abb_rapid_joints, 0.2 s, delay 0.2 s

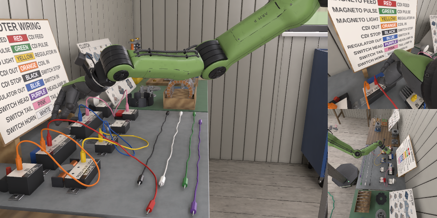R joints 22 48 68 -68 107, 536 -661 113, 53 -20 -83, -27 -96 6, 8, tips 15 31 124, 15 64 125, 7 44 74, -10 40 66. Torso joints 728. Base. Camera 942 34 358, -74 -61 -28, -64 77 0
MoveAbsJ [21.7,47.6,68.4,-68.0,107.2], vmax, fine, tool0;
g_MoveTo 8.2;
Set_thumb [15.3,30.6,124.1];
Set_index [15.4,63.7,125.0];
Set_middle [6.5,43.7,73.8];
Set_ring [-10.0,40.0,66.1];
Set_torso [727.9];
Set_base [0.0,0.0,0.0];

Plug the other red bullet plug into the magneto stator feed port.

MoveAbsJ [14.1,51.3,81.6,-75.4,122.1], vmax, fine, tool0;
g_MoveTo 8.0;
Set_thumb [15.2,30.7,124.1];
Set_index [15.3,63.6,125.0];
Set_middle [6.5,43.8,73.9];
Set_ring [-10.0,40.0,66.2];
